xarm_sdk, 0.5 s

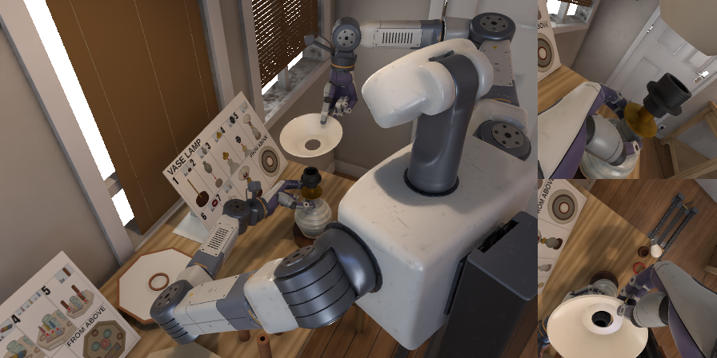R 504 -196 338, -23 73 -65, 19 -62 -76, 0, tips 15 41 125, 24 54 125, 6 54 125, -10 43 56, -22 42 51. L 453 -93 157, -60 -73 -31, -77 64 0, 36, tips 15 -21 124, 24 -69 126, 6 -73 126, -10 -43 56, -22 -42 51. Base. Camera -247 485 1066, 62 -40 -67, -61 -79 -9
right.set_servo_cartesian([504.5, -196.5, 337.9, -130.2, 0.2, 17.4])
right.set_gripper_position(0)
right.move_thumb(15.0, 41.2, 125.0)
right.move_index(23.7, 54.4, 125.2)
right.move_middle(5.9, 53.7, 125.2)
right.move_ring(-10.5, 42.5, 55.6)
right.move_little(-22.2, 42.3, 50.7)
left.set_servo_cartesian([452.6, -93.5, 157.5, -179.5, -71.9, -130.0])
left.set_gripper_position(316)
left.move_thumb(14.6, -20.5, 123.9)
left.move_index(23.9, -69.5, 125.5)
left.move_middle(6.4, -72.8, 125.6)
left.move_ring(-9.7, -43.3, 55.9)
left.move_little(-22.1, -41.9, 50.5)
base.move(0.0, 0.0, 0.0)

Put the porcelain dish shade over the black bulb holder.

right.set_servo_cartesian([474.6, -161.3, 315.4, -129.8, 0.1, 20.5])
right.move_thumb(17.0, 60.5, 116.9)
right.move_index(21.9, 45.6, 121.4)
right.move_middle(5.3, 43.7, 120.0)
right.move_ring(-10.7, 42.7, 55.4)
right.move_little(-21.6, 41.9, 51.0)
left.set_servo_cartesian([452.6, -93.6, 157.5, -180.3, -71.9, -129.1])
left.set_gripper_position(184)
left.move_thumb(20.1, -46.5, 116.9)
left.move_index(22.4, -57.2, 122.4)
left.move_middle(4.7, -59.9, 121.6)
left.move_ring(-9.8, -43.5, 55.9)
left.move_little(-21.5, -41.0, 51.0)
